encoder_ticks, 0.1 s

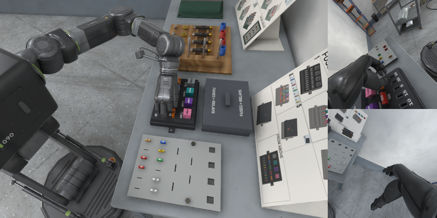R joints 143 51 -84 117 -80 98 -113, 396 -184 321, 0 0 -100, 100 0 0, 96, tips 15 -12 123, 21 106 124, 4 106 125, -13 107 122, -28 104 102. L joints 75 75 -60 106 115 -69 -49, 442 288 62, 3 -7 -100, -26 96 -7, 12, tips 15 -33 124, 24 -60 125, 6 -60 125, -10 -41 63, -21 -40 55. Torso joints 188. Base. Camera 663 -86 655, -30 51 -81, 90 43 -6
3680,2631,1089,3380,1135,3166,760,96,15,-12,123,21,106,124,4,106,125,-13,107,122,-28,104,102,2896,2898,1368,3255,3361,1260,1491,12,15,-33,124,24,-60,125,6,-60,125,-10,-41,63,-21,-40,55,188,0,0,2048

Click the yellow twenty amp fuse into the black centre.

3681,2631,1090,3379,1135,3166,759,96,15,-12,123,21,106,124,4,106,125,-13,107,122,-28,104,102,2916,2803,1359,3260,3288,1277,1588,13,15,-33,125,24,-61,125,6,-61,125,-10,-41,64,-21,-39,56,188,0,0,2048
